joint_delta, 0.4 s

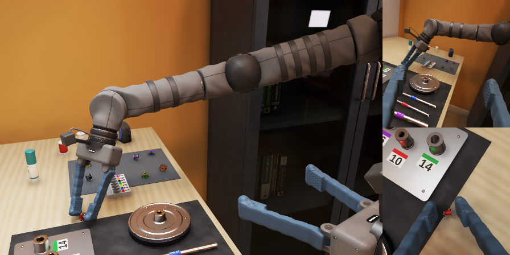R joints 70 18 -69 34 -111 71 -67, 776 -186 25, 29 39 -88, 80 -60 0, 29. L joints 2 56 -21 131 116 -28 136, 434 96 219, 42 -90 -7, -90 -43 7, 124. Camera 631 529 493, -13 -93 -36, -99 14 0

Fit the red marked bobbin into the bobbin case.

R501499500498501500497479 L500500500500500500500500
